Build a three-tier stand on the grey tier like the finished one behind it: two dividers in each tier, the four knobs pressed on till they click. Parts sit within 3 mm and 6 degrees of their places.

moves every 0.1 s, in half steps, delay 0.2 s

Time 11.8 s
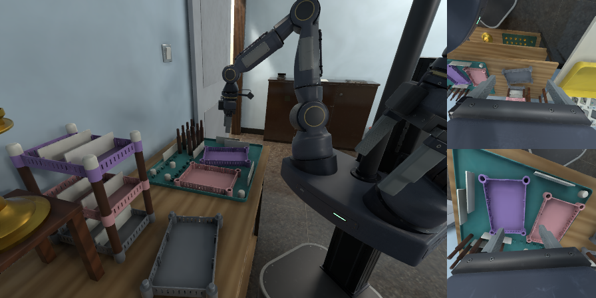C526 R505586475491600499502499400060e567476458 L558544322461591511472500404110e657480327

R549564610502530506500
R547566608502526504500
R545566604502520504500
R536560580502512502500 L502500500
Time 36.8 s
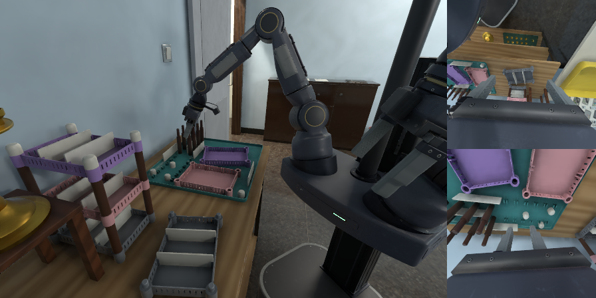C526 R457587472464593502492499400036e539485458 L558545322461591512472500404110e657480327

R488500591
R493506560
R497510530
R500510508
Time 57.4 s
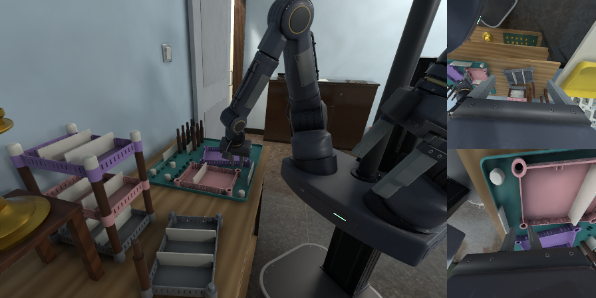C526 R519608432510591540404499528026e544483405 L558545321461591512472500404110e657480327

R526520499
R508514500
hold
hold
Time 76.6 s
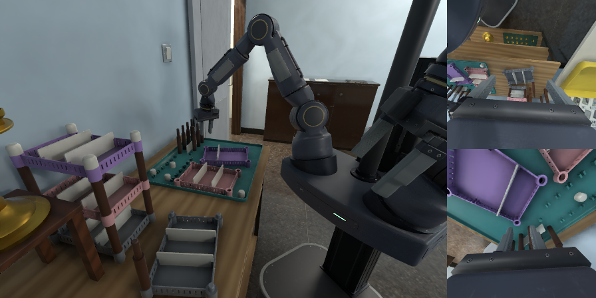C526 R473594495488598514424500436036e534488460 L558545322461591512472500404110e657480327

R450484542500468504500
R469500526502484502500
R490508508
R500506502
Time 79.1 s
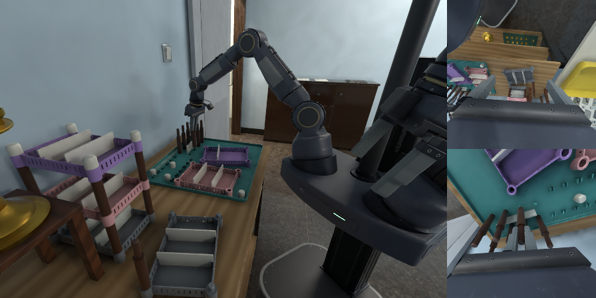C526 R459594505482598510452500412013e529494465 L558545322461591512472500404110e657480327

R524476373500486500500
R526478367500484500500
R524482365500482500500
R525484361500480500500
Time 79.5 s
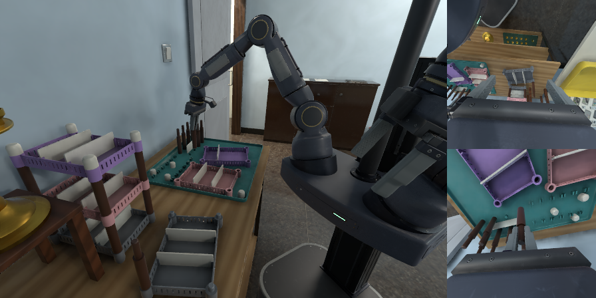C526 R464588481481598508459500409013e538485457 L558545322461591512472500404110e657480327

R525484363500478500500
R524486365498476500500
R524488367498474498500
R525488363500474498500
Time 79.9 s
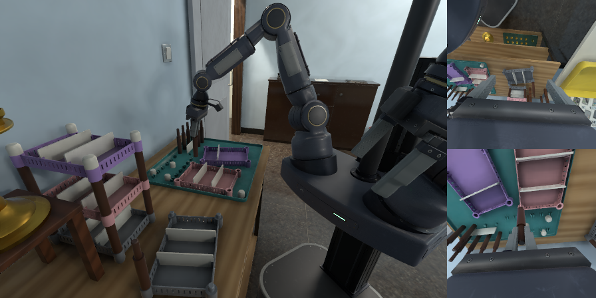C526 R469584450479598506474500403013e544480452 L558545322461591512472500404110e657480327

R526488367500474500500
R524490367498472500500
R524490365498472500500
R524490365500474500500
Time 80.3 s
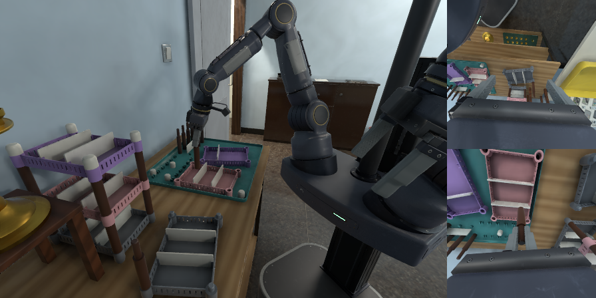C526 R474582420479598501494500400013e543479447 L558545322461591512472500404110e657480327

R524490365500474500500
R526492367498474500500
R526494365498474500500
R525494363498474500500
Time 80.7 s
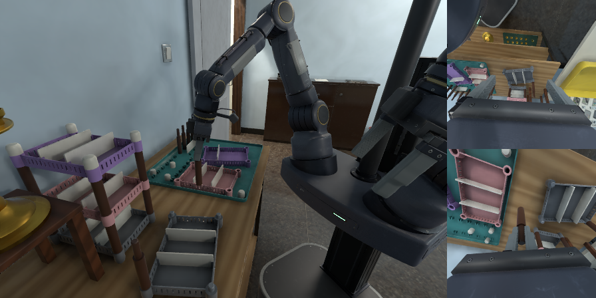C526 R479580390479598497515500401013e538481436 L558545322461591512472500404110e657480327

R525496363498476500500e469522429
R526496367500480500500e472526427
R526498365500480500500
R524502365498482500500
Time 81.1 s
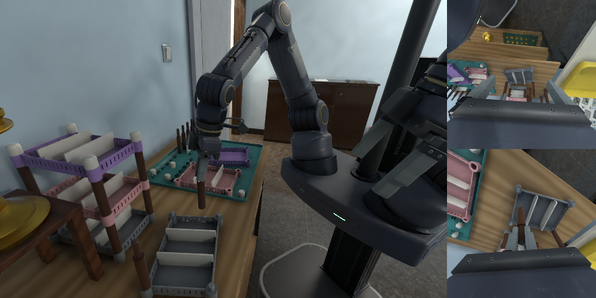C526 R485579360481598493533500406013e532485420 L558545322461591512472500404110e657480327

R522508371498486500500
R524514373498490502500
R519524399498494502500
R513530431
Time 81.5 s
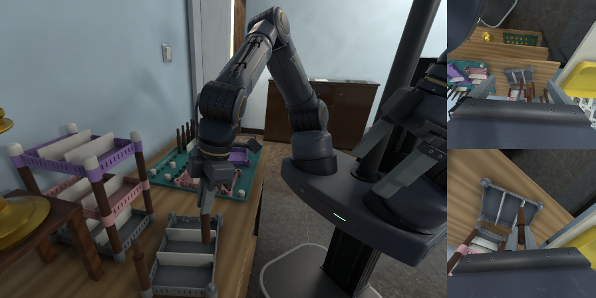C526 R490581330482598491544500410013e529494399 L558545322461591512472500404110e658480327

R506526468
R502516492
R500508502
hold
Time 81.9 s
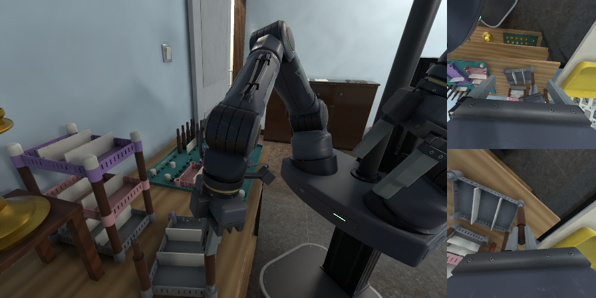C526 R493587317481598490546500411013e529500391 L558545321461591512472500404110e658480327

hold
hold
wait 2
R498498506
hold
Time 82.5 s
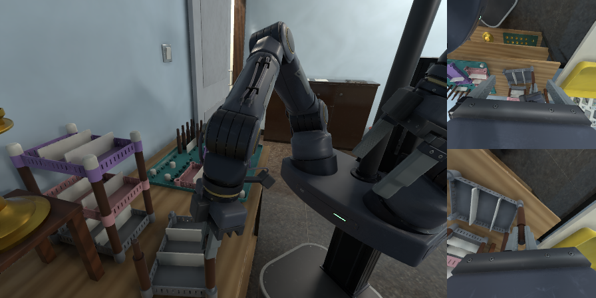C526 R493587317481598490545499411013e529500391 L558545321461591512472500404110e658480327

hold
hold
R502500502
R502504502
R504508502502500500500
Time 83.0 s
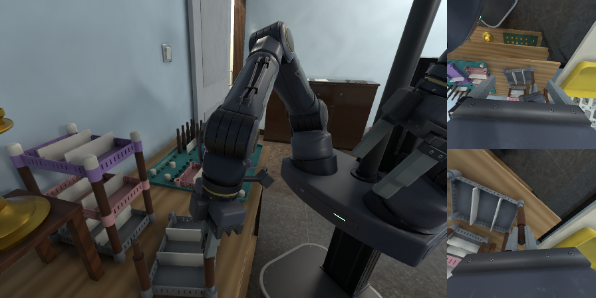C526 R492588317481598490545499411013e529500391 L558545321461591512472500404110e658480327

R504508504
R502510502
R502510502
R500510502
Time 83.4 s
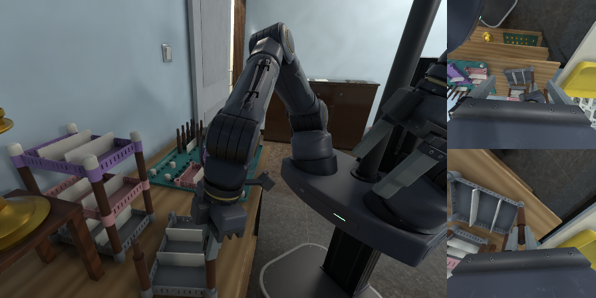C526 R493590317482598491545500411013e529501390 L558545321461591512472500404110e658480327

R500510504
R500510502
R502510502
R502508502
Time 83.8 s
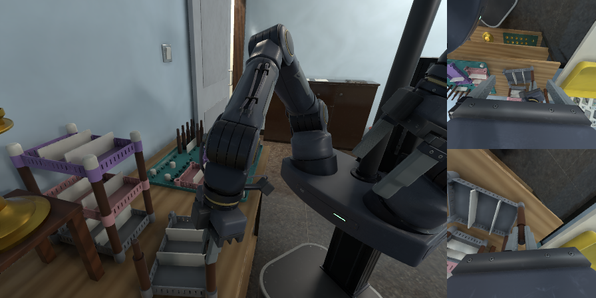C526 R493592318482598491545500411013e528502390 L558545321461591512472500404110e658480327

R502508502
hold
R500498502
hold
hold
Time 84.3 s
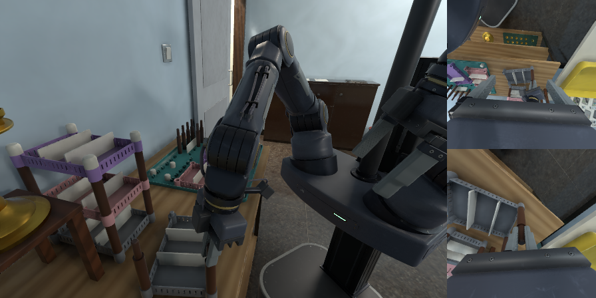C526 R493594317481598491545500411013e528502389 L558545322461591512472500404110e657480327

hold
hold
hold
R502498502500500500515
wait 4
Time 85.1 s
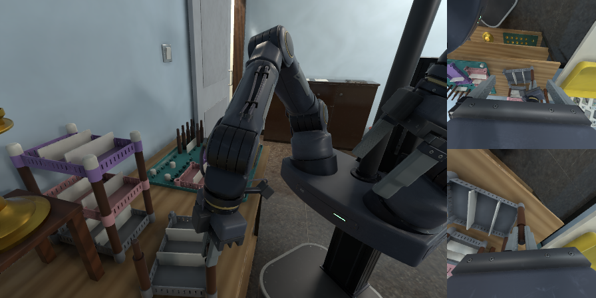C526 R493594317482598491545500411024e528502389 L558545321461591512472500404110e658480327

hold
hold
R500482502
R500460502500500500508
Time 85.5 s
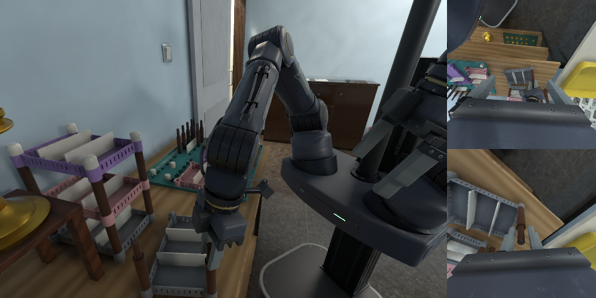C526 R493593317482598491545500411028e528502389 L558545321461591512472500404110e658480327

R500444506
R499440512
R490452541
R480470577500502500500
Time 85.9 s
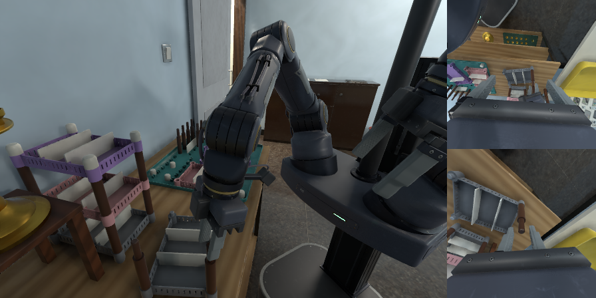C526 R492582319482598491546500411036e530498392 L558545321461591512472500404110e658480327

R469484610500504500500
R466492624500504498500
R464494634500506498500
R464496634500508500500
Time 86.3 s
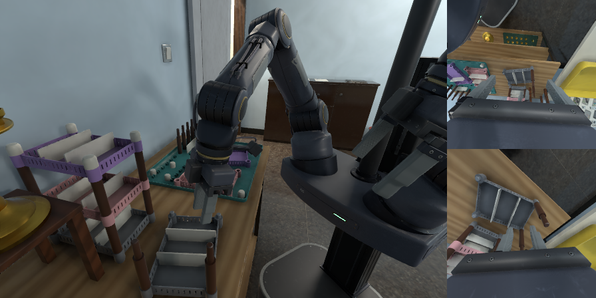C526 R486579340482598491544500410036e530490409 L558545321461591512472500404110e658480327

R464498634500508500500
R464500634500508500500
R464500632502508500500
R462502636502510500500
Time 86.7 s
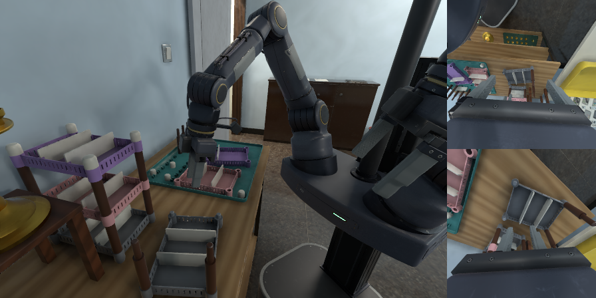C526 R478579369481598492538499408036e532484428 L558545322461591512472500404110e657480327

R462502634500510500500
R464502632500510500500
R464502634500510500500
R464504634502510500500
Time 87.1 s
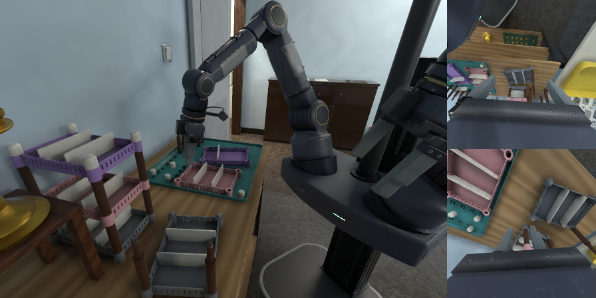C526 R469579398481598493531500405036e535482442 L558545322461591512472500404110e657480327

R464504630502510500500
R464502630500510502500
R464504632500510502500
R464506636500510500500
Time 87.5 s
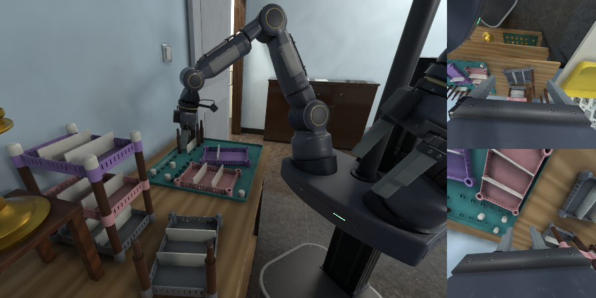C526 R461580427480598495524500403036e537483450 L558545322461591512472500404110e657480327

R464506632500510500500
R464506632502508500500
R464508630502506502500
R466510630500506502500
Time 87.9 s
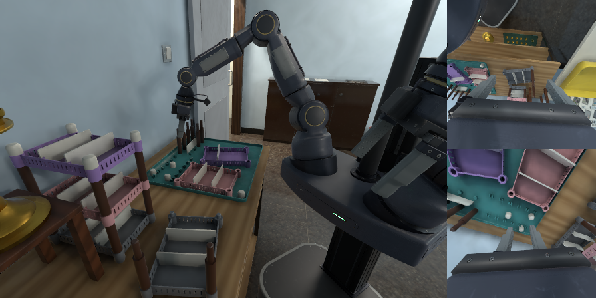C526 R452582457480598496517500402036e533487456 L558545322461591512472500404110e657480327

R466512632500506500500e464546544
R466512626500506500500
R471516610
R478516581
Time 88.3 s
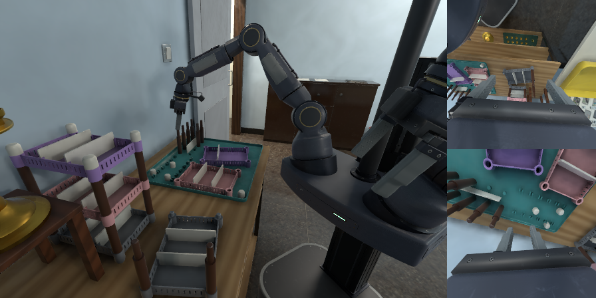C526 R443585489480598497512499401036e525497465 L558545322461591512472500404110e657480327

R486516549502500502500
R495512522
R500506506
hold
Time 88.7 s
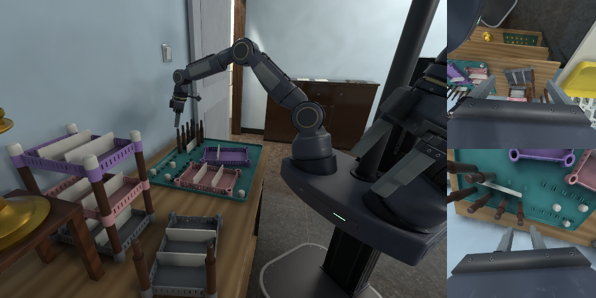C526 R440589498480598497513500401036e520505470 L558545322461591512472500404110e657480327

R502498498
hold
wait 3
R504496496
hold
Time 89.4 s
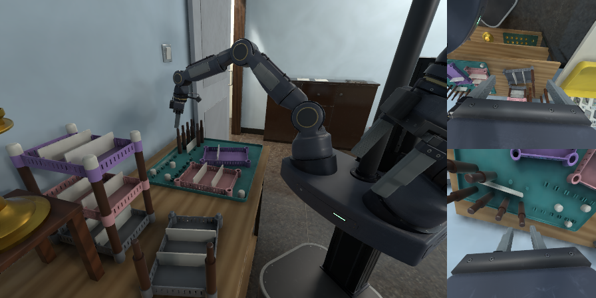C526 R440589498479598498512500401036e520505470 L558545322461591512472500404110e657480327

R504498498
hold
hold
R502512500
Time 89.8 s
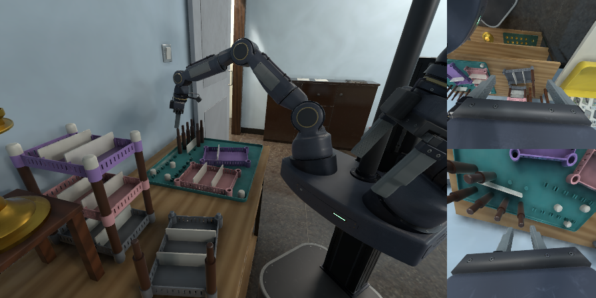C526 R441589498479598498512500401036e520505470 L558545322461591512472500404110e657480327

R502530500
R502546500
R500548500
R502538498
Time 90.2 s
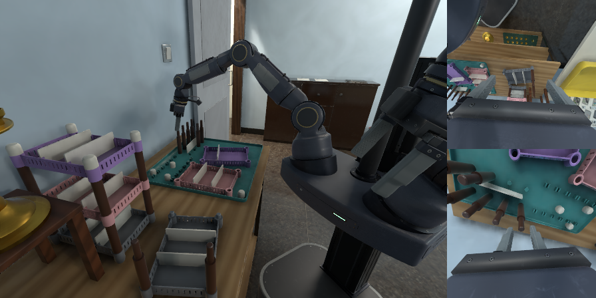C526 R440595498479598498512500401036e519507471 L558545322461591512472500404110e657480327

R502524498498500500464
R502510500
hold
hold
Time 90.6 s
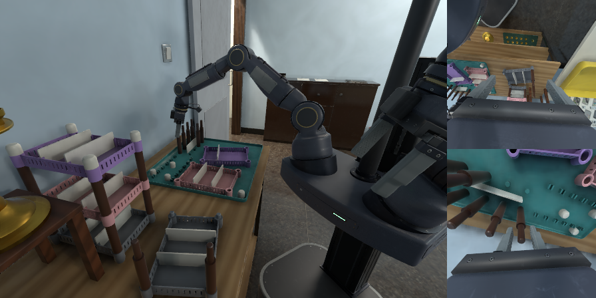C526 R440602498480598497513499401035e517510472 L558545322461591512472500404110e657480327

hold
hold
hold
hold
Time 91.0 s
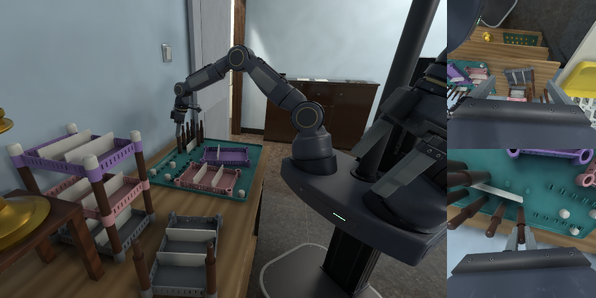C526 R440602498480598497513499401013e517510472 L558545322461591512472500404110e657480327

R502476500
R502454498
R505446484
R508454466
R513460431502498500500
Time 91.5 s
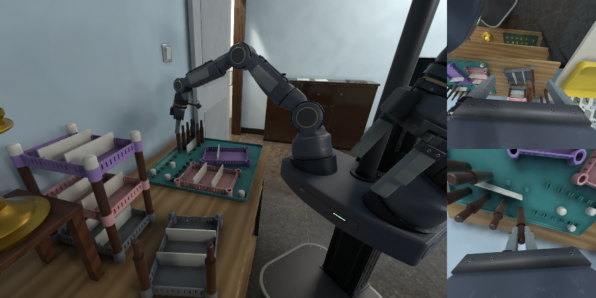C526 R440595496479598497512499401013e519506470 L558545322461591512472500404110e657480327

R517470397
R518476379500496500500
R520480373
R522484369498496500500
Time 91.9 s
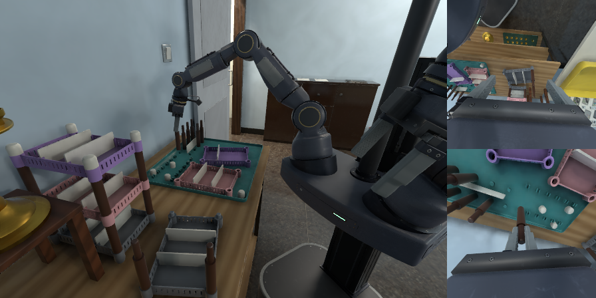C526 R443588476479598497514500401013e524496462 L558545322461591512472500404110e657480327

R522486369500494500500
R522488369500494500500
R522488369498494500500
R520490371498494500500
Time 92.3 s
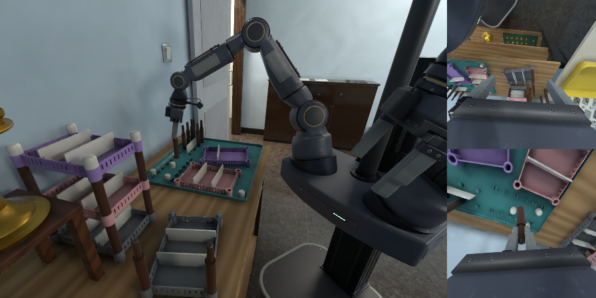C526 R448585447479598497518500402013e528490453 L558545322461591512472500404110e657480327

R520490371500494498500
R522492367500494498500
R520494373498494500500
R520496371
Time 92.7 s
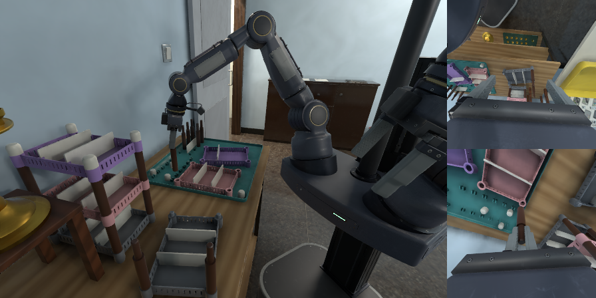C526 R452584419480598495522500402013e528487443 L558545322461591512472500404110e657480327

R520496373500496500500
R520498375500496500500
R520502379
R515508401
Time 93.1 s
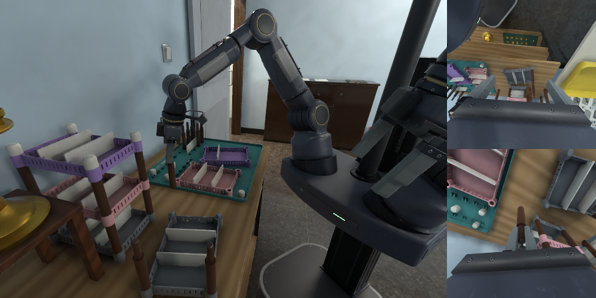C526 R457583387481598494525499403013e526488431 L558545322461591512472500404110e657480327

R513514427
R508514462498498500500
R503512488
R502506498
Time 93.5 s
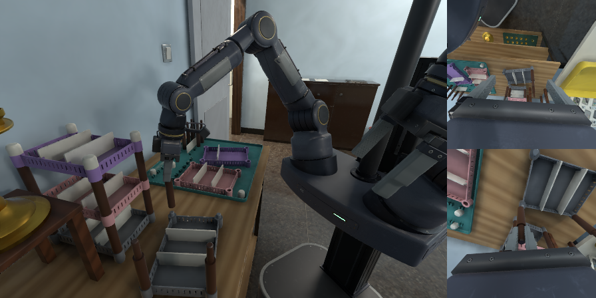C526 R459586374481598494526499403013e523491421 L558545321461591512472500404110e658480327

hold
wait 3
R500500504
hold
hold
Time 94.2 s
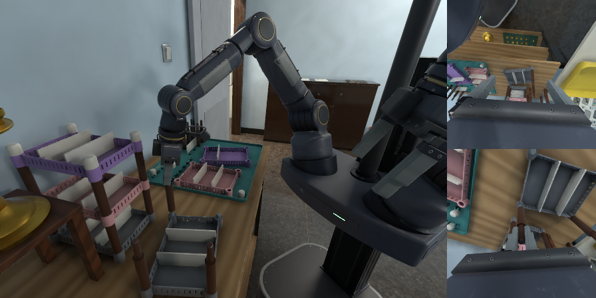C526 R459587373481598493526499403013e523492421 L558545322461591512472500404110e658480327

hold
R502500502502500502500e496504502
R500506502e494504500
R500510502
R502510502502500500500
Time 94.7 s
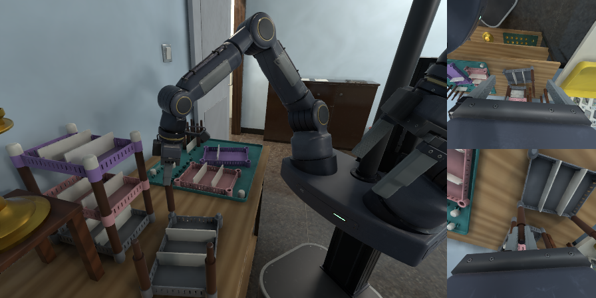C526 R459588373480598494526500403013e522492421 L558545322461591512472500404110e658480327

R502510502
R502508500
R500510500
R500510502
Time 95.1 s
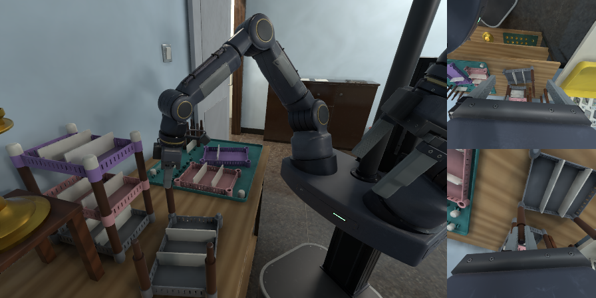C526 R459590374480598495526501403013e522493420 L558545322461591512472500404110e658480327

R502510502
R502510502
R502510502
R502508502
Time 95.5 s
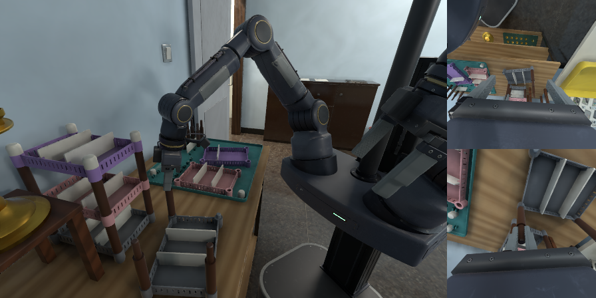C526 R459593373480598495526500403013e521494420 L558545322461591512472500404110e658480327

hold
R500498502
hold
hold
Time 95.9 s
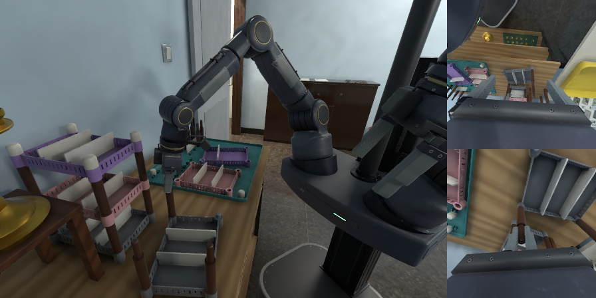C526 R459593373480598495526501403013e521494419 L558545322461591512472500404110e657480327

hold
hold
hold
R502498502500500500515
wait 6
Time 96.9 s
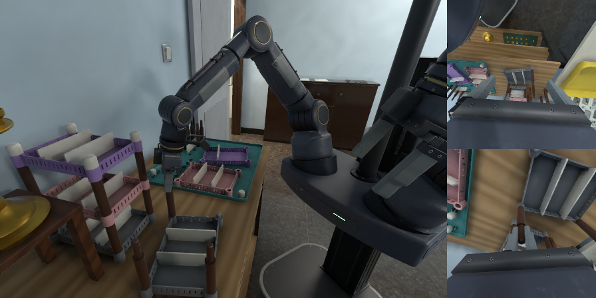C526 R459593374480598495526500403013e521494420 L558545322461591512472500404110e658480327

hold
hold
R502482500
R502458500500500502508
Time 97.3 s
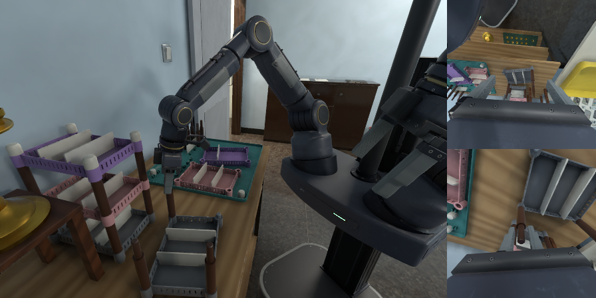C526 R459593374480598495526501403028e521494420 L558545322461591512472500404110e658480327

R502442504
R501442512
R498454540
R494470576500502500500
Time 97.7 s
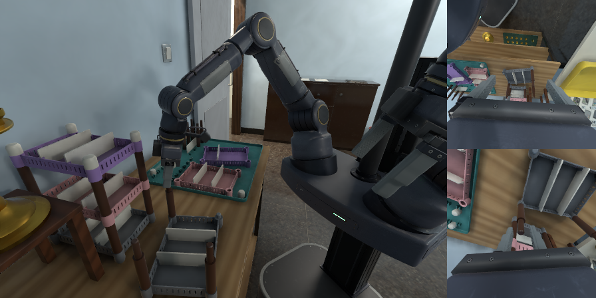C526 R459584374479598495526501403036e524490423 L558545322461591512472500404110e658480327

R489484611
R488492629500502498500
R488496635500504500500
R488500633500504500500
